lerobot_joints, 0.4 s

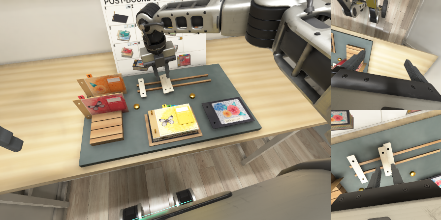R joints 89 16 -104 64 -90 84 52, 543 -126 856, -2 -15 -99, -7 -99 15, 28. L joints 98 78 -80 138 -76 100 -118, 280 270 1000, 0 0 -100, 0 100 0, 110. Torso joints 383. Base. Head -15 54. Camera 111 -19 1246, 56 -15 -81, -26 -96 0
{"right_j1.pos": 88.8, "right_j2.pos": 16.4, "right_j3.pos": -103.9, "right_j4.pos": 64.1, "right_j5.pos": -90.0, "right_j6.pos": 83.8, "right_j7.pos": 52.3, "right_grip.pos": 26, "left_j1.pos": 98.1, "left_j2.pos": 78.0, "left_j3.pos": -80.2, "left_j4.pos": 138.4, "left_j5.pos": -75.6, "left_j6.pos": 100.5, "left_j7.pos": -118.2, "left_grip.pos": 100, "t1.pos": 383.2, "forward.pos": 0.0, "left.pos": 0.0, "turn_left.pos": 0.0, "pan.pos": -15.3, "tilt.pos": 54.3}

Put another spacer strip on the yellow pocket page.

{"right_j1.pos": 88.0, "right_j2.pos": 15.3, "right_j3.pos": -104.4, "right_j4.pos": 62.4, "right_j5.pos": -90.7, "right_j6.pos": 83.4, "right_j7.pos": 52.4, "right_grip.pos": 26, "left_j1.pos": 98.0, "left_j2.pos": 78.1, "left_j3.pos": -80.2, "left_j4.pos": 138.4, "left_j5.pos": -75.6, "left_j6.pos": 100.4, "left_j7.pos": -118.3, "left_grip.pos": 100, "t1.pos": 383.3, "forward.pos": 0.0, "left.pos": 0.0, "turn_left.pos": 0.0, "pan.pos": -15.2, "tilt.pos": 54.2}
